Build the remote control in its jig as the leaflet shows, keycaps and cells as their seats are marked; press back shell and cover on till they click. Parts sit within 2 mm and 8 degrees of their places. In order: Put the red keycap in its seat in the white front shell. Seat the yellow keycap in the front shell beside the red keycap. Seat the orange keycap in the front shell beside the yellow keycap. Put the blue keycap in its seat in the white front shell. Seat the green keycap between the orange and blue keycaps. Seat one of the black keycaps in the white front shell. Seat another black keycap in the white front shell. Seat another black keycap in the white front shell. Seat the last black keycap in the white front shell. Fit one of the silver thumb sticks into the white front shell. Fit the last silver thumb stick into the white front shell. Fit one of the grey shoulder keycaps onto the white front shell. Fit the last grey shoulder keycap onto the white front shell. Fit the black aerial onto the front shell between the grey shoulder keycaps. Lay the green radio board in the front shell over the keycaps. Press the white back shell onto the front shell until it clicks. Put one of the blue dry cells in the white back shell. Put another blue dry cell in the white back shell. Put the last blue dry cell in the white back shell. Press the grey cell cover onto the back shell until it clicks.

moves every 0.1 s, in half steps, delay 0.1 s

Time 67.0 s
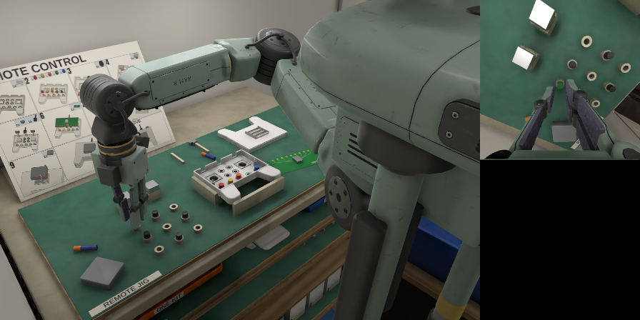C532 R443624397500600501595501467020e516563451

R500512500
R500506500
R500504500
hold
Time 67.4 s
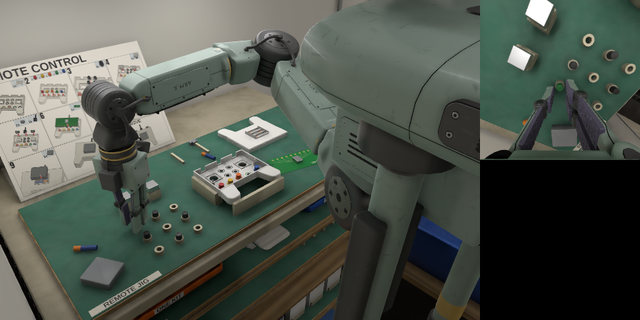C532 R443626397500600500594500467020e516564451

hold
R500500500500500500489
hold
hold
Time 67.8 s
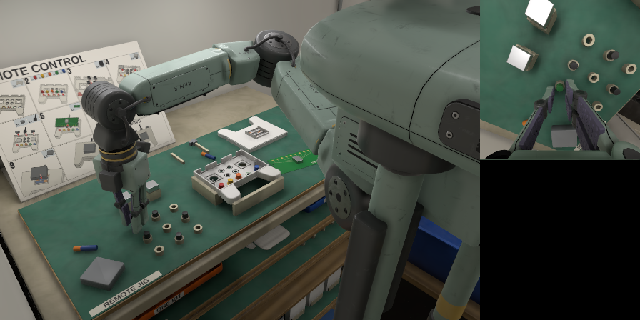C532 R443627397500600500594500467017e516564451

hold
R500496500
R500486500
R505472504500502500497
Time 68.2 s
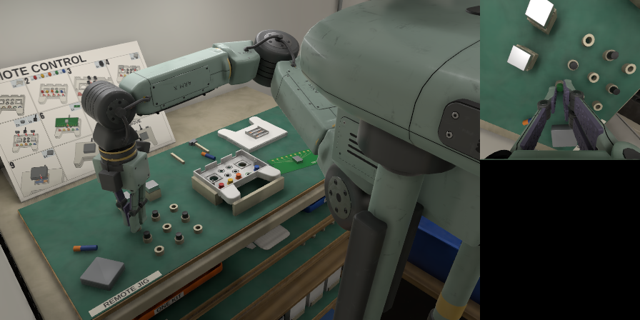C532 R443626397500600500594500467011e516564451

R525462517499506497500
R551462533499512497500
R568470548497518496500e579492520
R578478555498520495500e590498521
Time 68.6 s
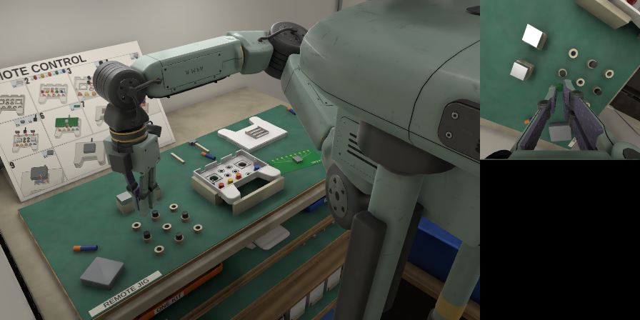C532 R450619402501600500592499461011e522560452

R583482558497522492500e595502519
R583482558496522494500
R583484558496522494500
R584484556496522494500
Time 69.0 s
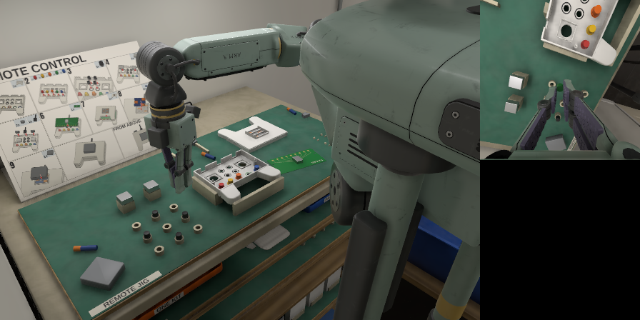C532 R468614414504600497585495447011e543560456

R585488559496522494500e600510495
R583494558496522494500e595518492
R585504559496522494500
R582510555496520494500
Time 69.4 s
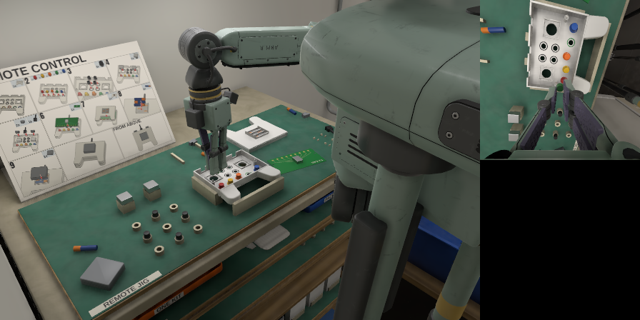C532 R485612426506600494575491434011e565562456

R570520547496518494500
R552528536497514496500e556508480
R533530525497508496500e537494482
R520522514499504497500e520484485
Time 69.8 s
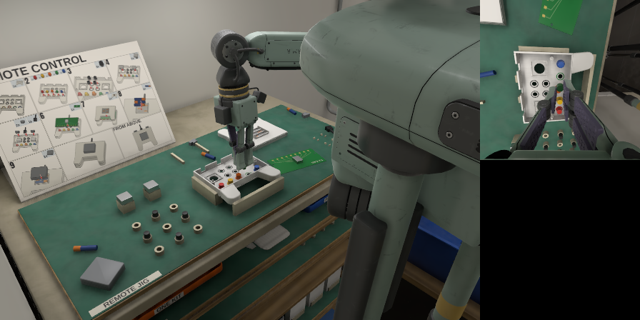C532 R499617436508599490566487426011e582566452

R508512506501502498500e506488492
hold
hold
hold
hold
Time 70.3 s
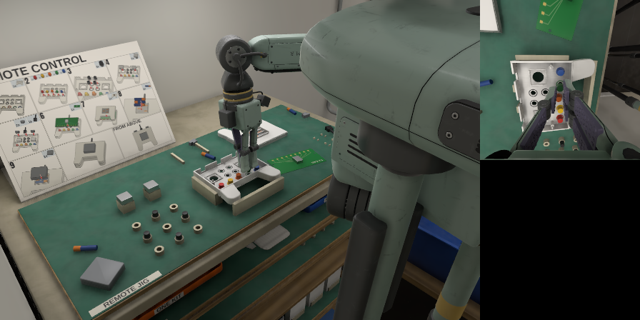C532 R500619437509599490565486425011e585564450

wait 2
R501504498
R501508498
R501508498500502500500
R500508500
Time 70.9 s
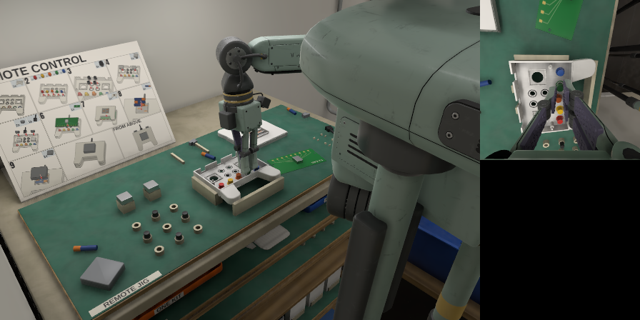C532 R500620437509599490565486425011e585564450

R500508500
R501508498
hold
hold
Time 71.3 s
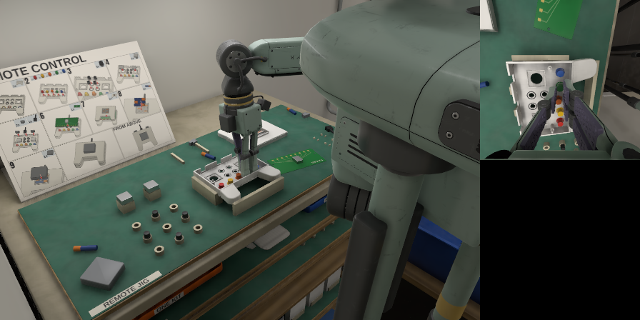C532 R501622437509599490564486425011e585565450

R500500500
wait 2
R500500500500500500503
hold
R500492500
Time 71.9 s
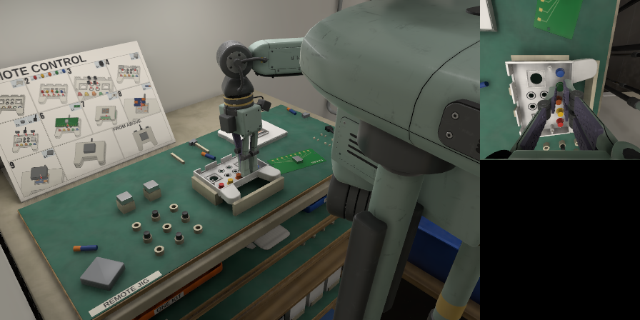C532 R501622437509599490564486425012e585565450

R498478499
R486470487502494501506
R465474467503484504500
R449482449505476504500
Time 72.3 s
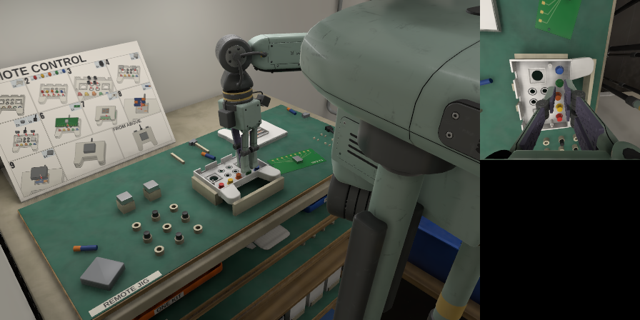C532 R499618436509599490566487426017e584563450

R439488437505472504500e428486521
R436494436504470506500e419490521
R437500437504472506500e419490516
R436508436504472506500e416490513
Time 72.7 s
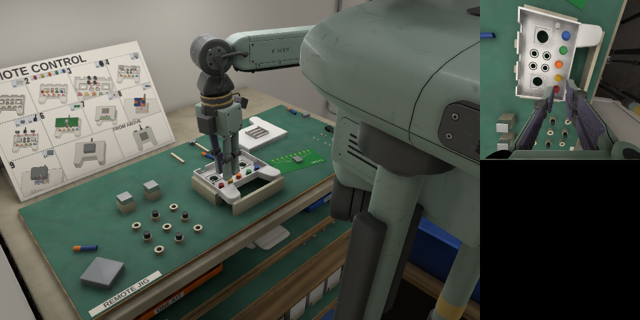C532 R487615423507600495579492440020e569559454

R436518436503470508500e413496509
R442522441503472508500e421500507
R448524446503476508500e429504504
R458524458502482505500
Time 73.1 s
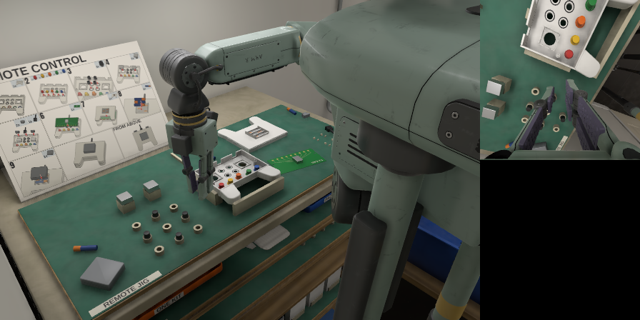C532 R474618410503600499590497457020e551557455

R472518471500488504500
R485510486
R495504496499498502500
hold
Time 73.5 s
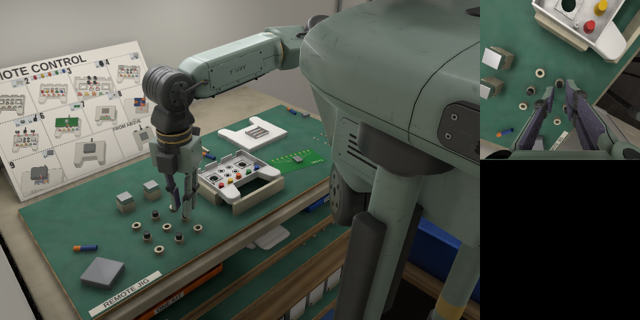C532 R468622403500600500594500466020e541558455

hold
hold
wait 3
R501508498
R499514497
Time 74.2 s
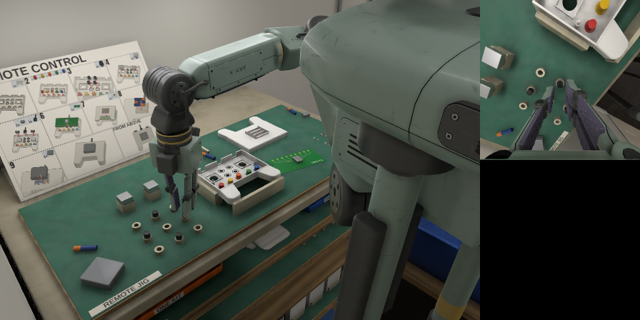C532 R468622403500600500594500467020e542558455

R498518499
R500516500
R500512500
R500508500
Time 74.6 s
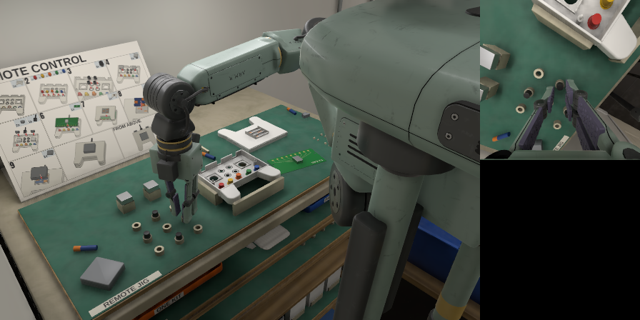C532 R468626403500600500594500467020e541559456

hold
hold
R500500500500500500489
hold
hold
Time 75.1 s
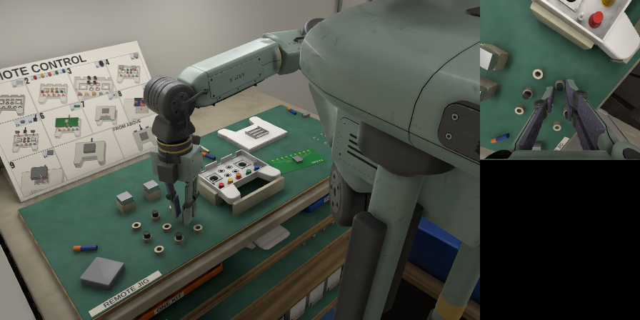C532 R468626403500600500594500467020e541560456

hold
R499496502
R501484503
R504470506500502500500
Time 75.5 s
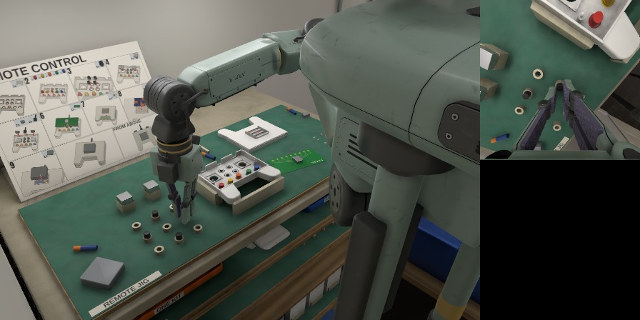C532 R468626403500600500594500467011e541560456

R518458527500512500500
R535456552500524500500e570490498
R548456572500534500500e590494497
R551462578500536500500e593498491
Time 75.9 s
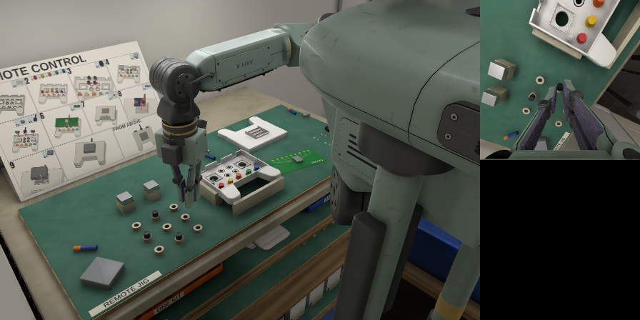C532 R471618409500600500591500459011e549557455

R552476576500536500500e588500487
R552492576501536498500e580504485
R547514569501534498500e568512488
R538530558501528498500
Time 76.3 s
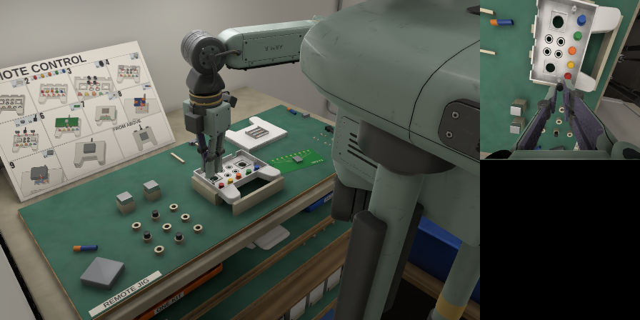C532 R482613425499600500577501436011e568557453

R527532542500518500500
R516522523500512500500
R508512511
hold
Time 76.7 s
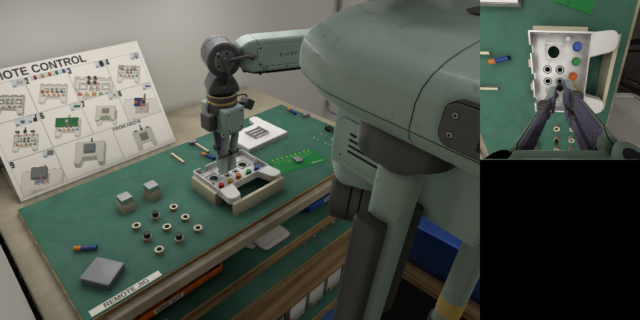C532 R488619435499600500566500425011e577561452

hold
hold
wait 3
R498506499
R498510499
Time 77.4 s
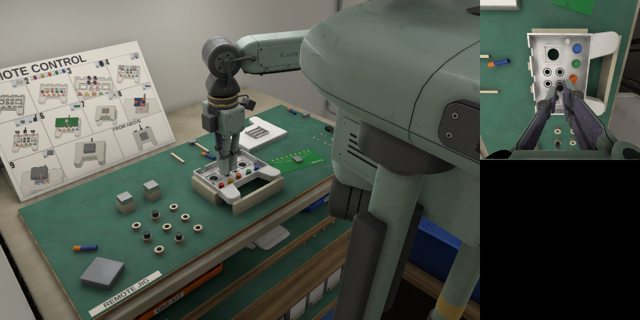C532 R489619435500600500565500424011e578561452

R498510499
R499506502
R499506502
R500508500
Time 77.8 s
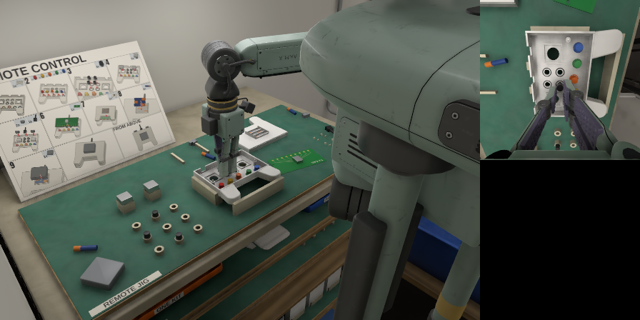C532 R488621435500600500565500424011e577561452

hold
hold
R500500500
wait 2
R500500500500500500503
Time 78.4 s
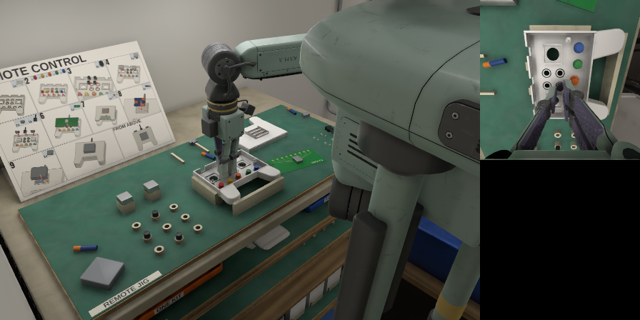C532 R488622435500600500565500424011e577562452

hold
R500492500
R498476499
R482464487500492500506
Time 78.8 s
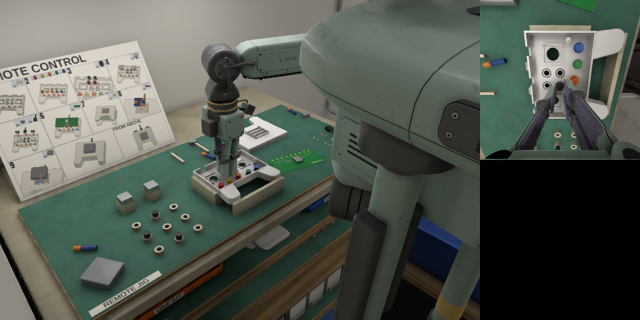C532 R488621435500600500565500424014e577561452

R455464465500480500500
R430476446501472498500
R417494438501466498500e391490519
R411510431500462500500e383502517
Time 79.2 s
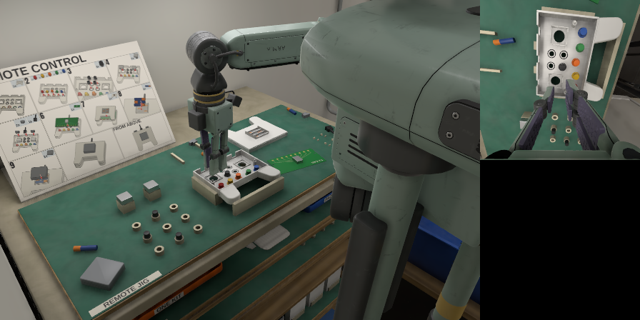C532 R480615429500600500574500433020e567557453

R412522433499464502500e386510512
R418524436499466502500
R427524445499470502500
R443524457499474502500
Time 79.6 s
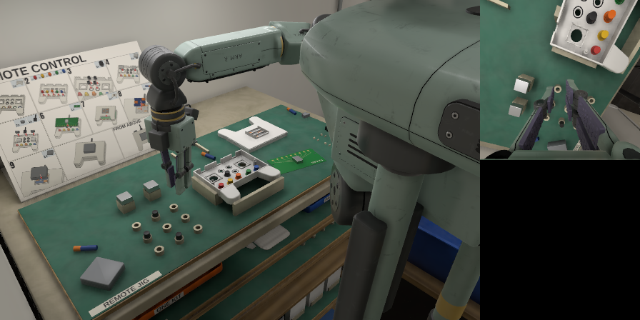C532 R462618414501600500589499454020e542558455

R465520472499484502500
R481514484499492502500
hold
hold
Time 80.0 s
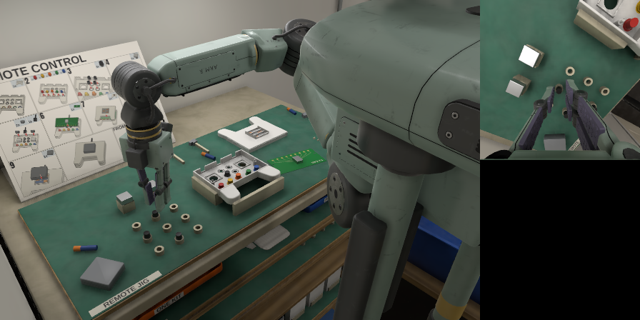C532 R453622407500600500594500467020e530559454

hold
hold
hold
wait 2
R498508499
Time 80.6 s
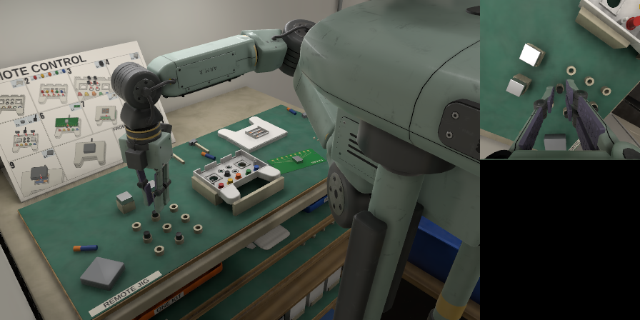C532 R453622407500600500594500467020e530560454

R498514499502500501500
R500518500
R500516500
R500514500
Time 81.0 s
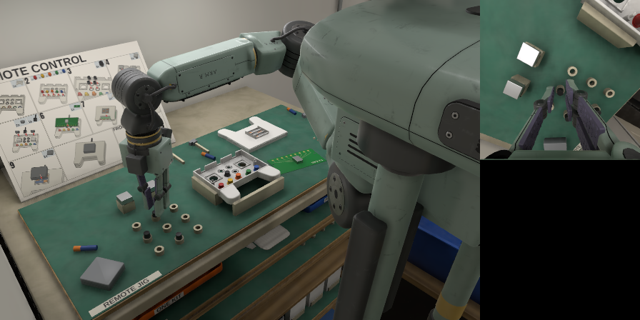C532 R453625407500600500594501467020e530560454

R500510500
hold
hold
R500500500500500500489
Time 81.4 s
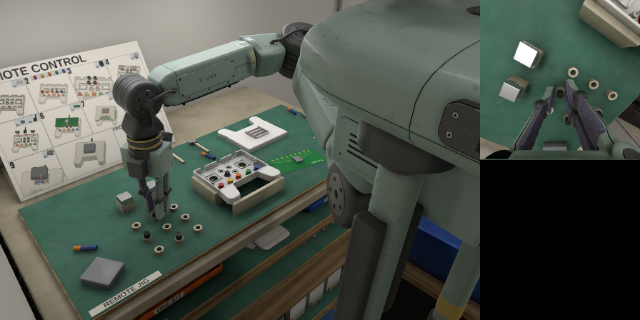C532 R453627407500600501594501467020e530561455

hold
hold
hold
R500496500
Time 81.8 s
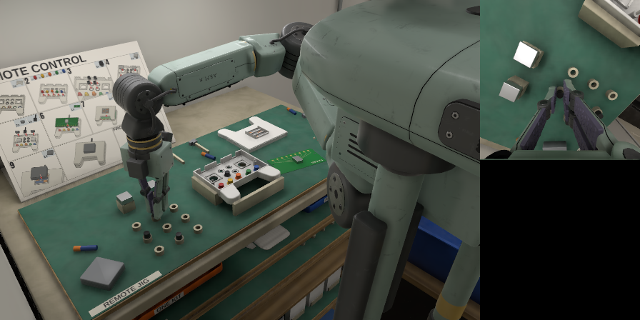C532 R453627407500600501594501467011e530561455

R500482500
R506468505500502500497
R531462524500510500500e542492505
R558464546500520500500
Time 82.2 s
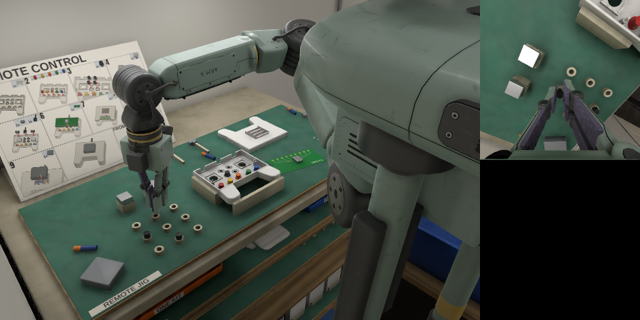C532 R454622408499600501594501466011e531559454

R576468559500526500500
R584470565498528499500
R586474566499530497500
R584480565499530497500e608500488
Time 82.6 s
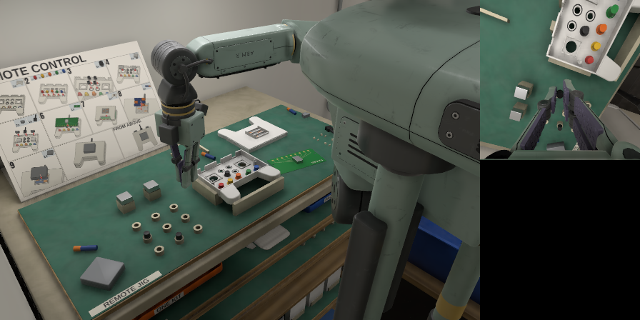C532 R470615421499600500586501448011e551558455

R587490568501532498500e610510484
R585502568500530500500e603520481
R578514560501526498500
R562524547501522498500
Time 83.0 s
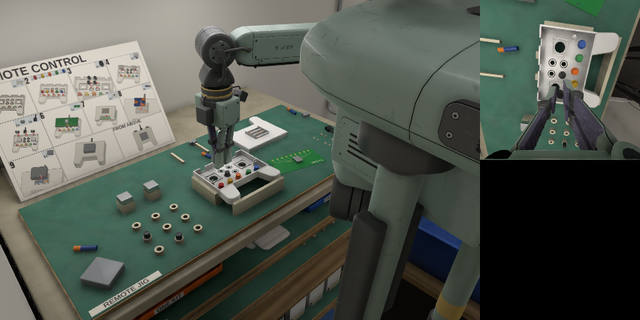C532 R488614435499600500572501431011e574560452

R538526532501514498500
R523522518499508497500
R510514507
hold
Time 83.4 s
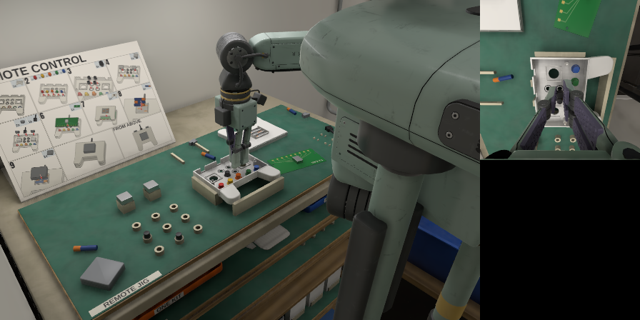C532 R496619441500600500565500424011e585563449

hold
hold
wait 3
R500504500
R499510502
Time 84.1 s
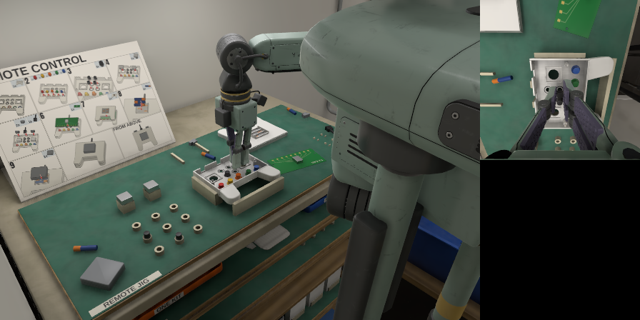C532 R495619441500600500565500424011e585563449

R499510502
R500508500
R500506500
R500508500
